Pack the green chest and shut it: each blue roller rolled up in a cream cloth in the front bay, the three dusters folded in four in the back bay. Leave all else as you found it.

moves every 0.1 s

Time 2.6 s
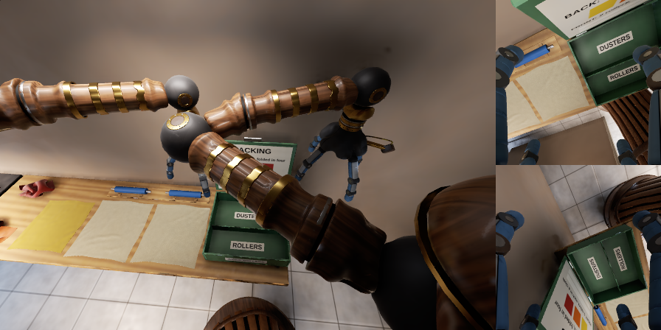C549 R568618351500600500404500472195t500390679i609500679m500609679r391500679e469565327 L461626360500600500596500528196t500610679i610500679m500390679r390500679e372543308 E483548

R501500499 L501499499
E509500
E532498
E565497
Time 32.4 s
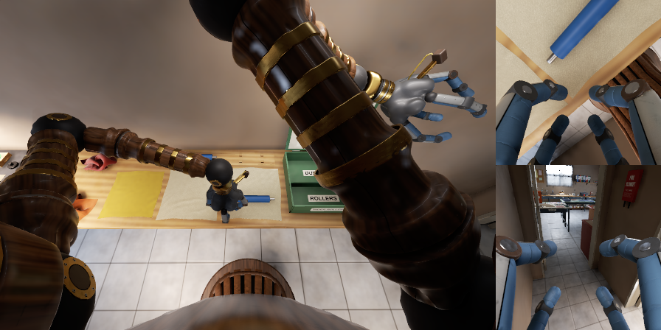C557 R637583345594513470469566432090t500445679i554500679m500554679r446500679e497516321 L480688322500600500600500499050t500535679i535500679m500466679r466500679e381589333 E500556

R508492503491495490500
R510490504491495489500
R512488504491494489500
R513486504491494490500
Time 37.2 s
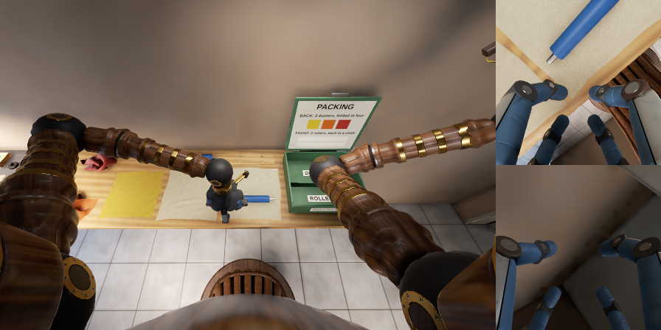C557 R666516365519420556514445417090t500445679i554500679m500554679r446500679e567631329 L480688322500600500600500499050t500535679i535500679m500466679r466500679e381589333 E500556

R489493500494502485500e526509490
R488495500494503485500e526510488
R487497501494503485500e526511486
R487500502493502484500e526510485
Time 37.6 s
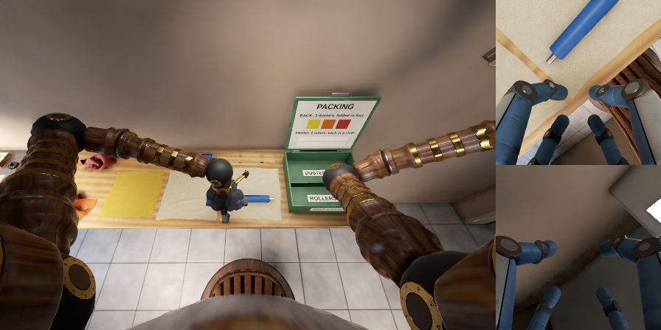C557 R660514367504423563497437423090t500445679i554500679m500554679r446500679e578635323 L480688322500600500600500499050t500535679i535500679m500466679r466500679e381589333 E500556

R486504502493502484500e526509484
R487508503493502484500e525511482
R487511503493501484500e525510481
R487514503492501484500e524510480
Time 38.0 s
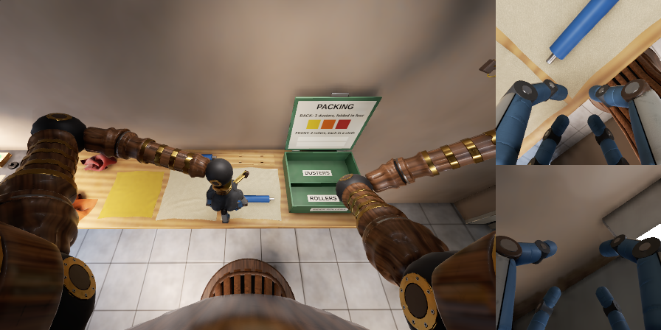C557 R654518369489431571479432430090t500445679i554500679m500554679r446500679e589640316 L480688322500600500600500499050t500535679i535500679m500466679r466500679e381589333 E500556

R487518503492501484500e522510479
R487521503492500484500e521510478
R487524502492500484500e520510477
R489528501492500485500e518511476
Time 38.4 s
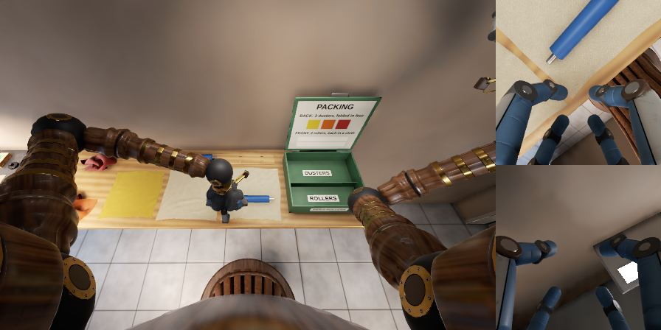C557 R648528371475444579461431439090t500445679i554500679m500554679r446500679e598645306 L480688323500600500600500499050t500535679i535500679m500466679r466500679e380589333 E500556

R490531500492499485500e517510475
R490532499492498486500e516509475
R490534497492497486500e514510475
R490536496493497487500e512510475
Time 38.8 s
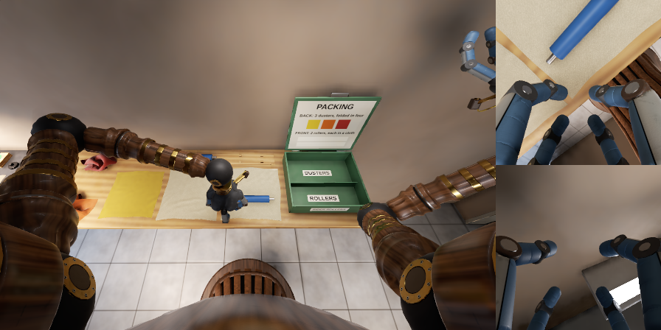C557 R644543372463460584448434446090t500445679i554500679m500554679r446500679e605650294 L480688323500600500600500499050t500535679i535500679m500466679r466500679e380589333 E500556

R490537495493497487500e509509475
R490539493493496488500e507509475
R491539491493496489500e506509475
R491539490494495490500e505509475
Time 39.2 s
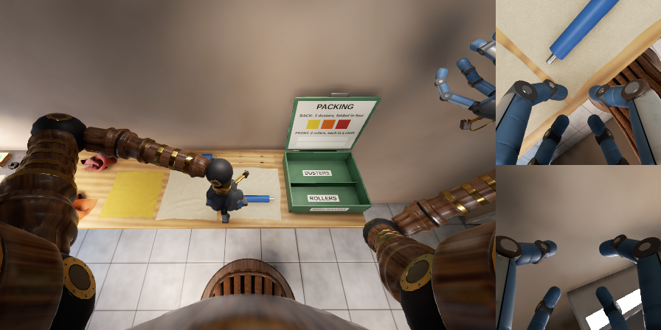C557 R640561369454476585439438450090t500445679i554500679m500554679r446500679e608654282 L480688323500600500600500499050t500535679i535500679m500466679r466500679e380589333 E500556

R491539489495495490500e503508476
R491538487495495491500e501508477
R490537486495494492500e500507478
R489536485496494492500e500507480
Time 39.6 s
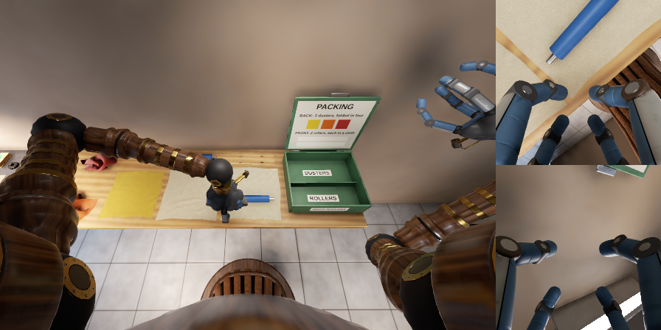C557 R636579365445489583435443449090t500445679i554500679m500554679r446500679e607658272 L480688323500600500600500499050t500535679i535500679m500466679r466500679e380589333 E500556

R489535484496494493500e498507480
R489533484497493494500e497506481
R489531484498493495500e496505483
R489530483498494495500e495506484
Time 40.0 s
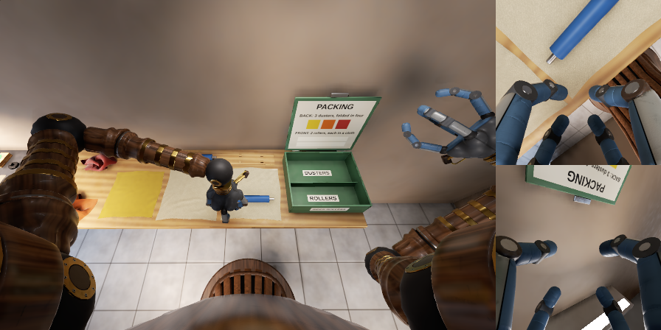C557 R631595358437497578435447446090t500445679i554500679m500554679r446500679e605662263 L480688323500600500600500499050t500535679i535500679m500466679r466500679e380589333 E500556

R488528483498494495500e494506485
R487525483499493496500e494505487
R488523484499493497500e494504488
R488522485500494497500e494504489
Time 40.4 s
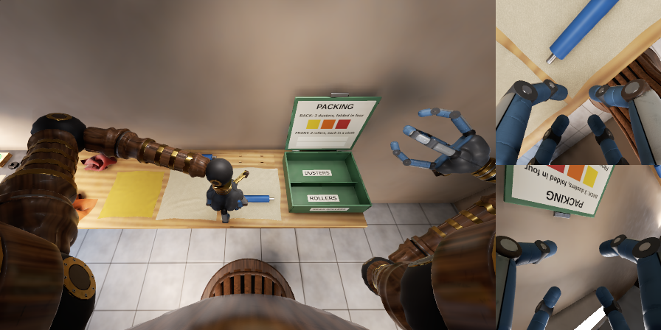C557 R626607351430502572437449441090t500445679i554500679m500554679r446500679e602665256 L480688323500600500600500499050t500535679i535500679m500466679r466500679e380589333 E500556

R488520485501494497500e493504489
R489518486501495498500e493504491
R489516486500495498500e493503492
R489514487501495499500e494503493
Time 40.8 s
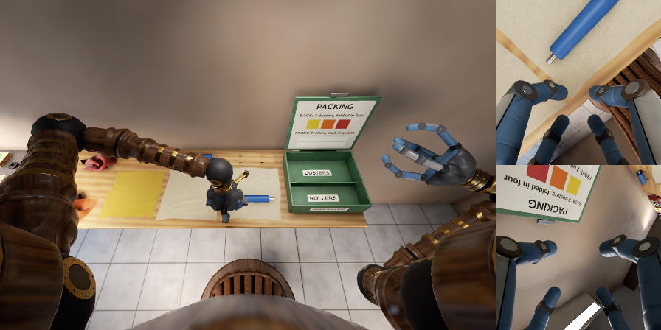C557 R621615345425503567441452435090t500445679i554500679m500554679r446500679e598667251 L480688323500600500600500499050t500535679i535500679m500466679r466500679e380589333 E500556

R490512488501495499500e494502494
R491511489501496499500e495502495
R491510490501496499500e495502496
R491509491502496499500e496502497
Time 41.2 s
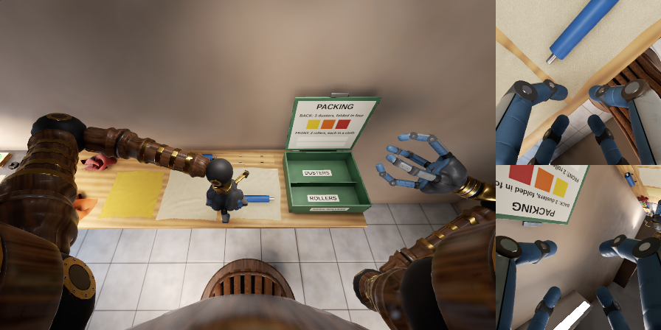C557 R617621340421502562444454431090t500445679i554500679m500554679r446500679e594668249 L480688323500600500600500499050t500535679i535500679m500466679r466500679e381589333 E500556

R492507492502497499500e497501497
R494505493501497499500
R495504494
R495503495501498500500
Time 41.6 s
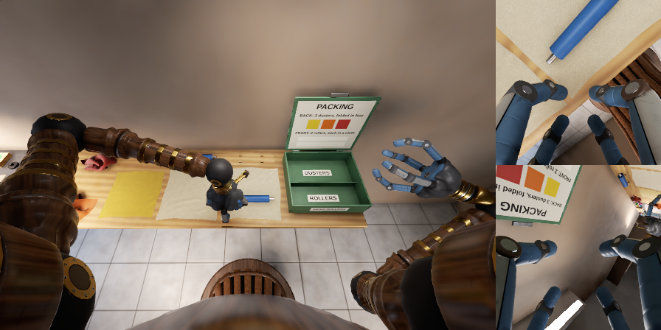C557 R615624338419502559447456428090t500445679i554500679m500554679r446500679e592669248 L480688323500600500600500499050t500535679i535500679m500466679r466500679e381589333 E500556

R496502496
R497501497
hold
hold
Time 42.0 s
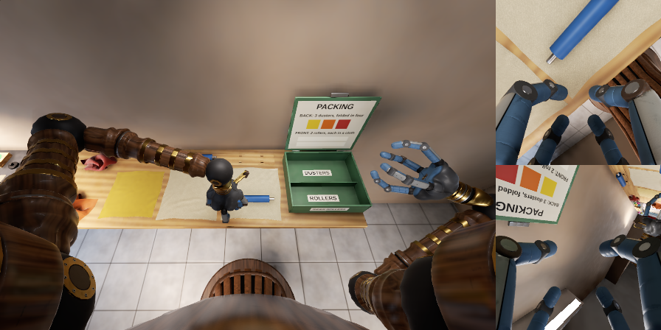C557 R614625337418501558448456427090t500445679i554500679m500554679r446500679e591669248 L480688323500600500600500499050t500535679i535500679m500466679r466500679e381589333 E500556

hold
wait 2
R497499499
hold
hold
